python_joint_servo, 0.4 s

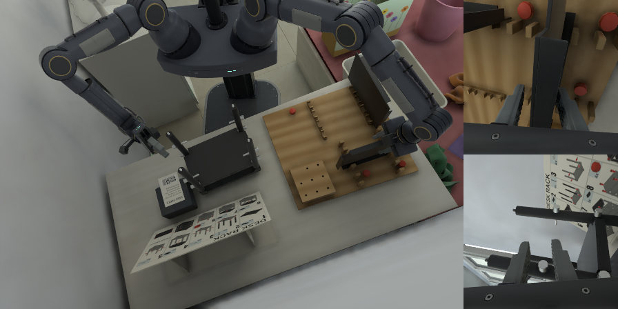R joints 41 67 10 102 86 78 82, 508 -158 191, 58 78 22, 25 9 -96, 26. L joints 41 60 -8 41 -2 83 -112, 467 564 122, -15 -27 -95, 92 32 -24, 40. Torso joints 581. Base. Camera 852 252 1092, -34 -17 -93, -5 98 -17
right.servo_j([0.715, 1.173, 0.179, 1.772, 1.503, 1.357, 1.430])
right.gripper.move(0.026)
left.servo_j([0.707, 1.051, -0.131, 0.707, -0.040, 1.443, -1.949])
left.gripper.move(0.040)
torso.move(0.581)
base.move(0.000, 0.000, 0.000)

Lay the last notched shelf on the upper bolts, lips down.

left.servo_j([0.707, 1.053, -0.131, 0.723, -0.044, 1.428, -1.956])
left.gripper.move(0.000)
